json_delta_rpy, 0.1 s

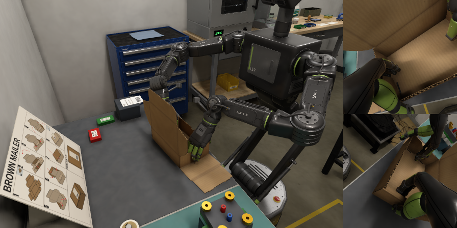R 533 -96 29, 7 -13 -99, -5 99 -13, 12, tips 15 30 125, 23 56 124, 6 58 124, -10 43 52, -22 42 51. L 489 95 30, -23 -8 -97, -96 -13 24, 88, tips 15 6 124, 21 -98 126, 5 -97 125, -14 -95 121, -27 -94 107. Base. Camera 912 670 687, -38 -74 -56, -88 47 -3

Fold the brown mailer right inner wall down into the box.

{"right": {"position": {"x": 0.2, "y": -0.3, "z": 1.5}, "grip": 0.00}, "left": {"position": {"x": 0.1, "y": 0.4, "z": -1.0}, "grip": 0.91}}
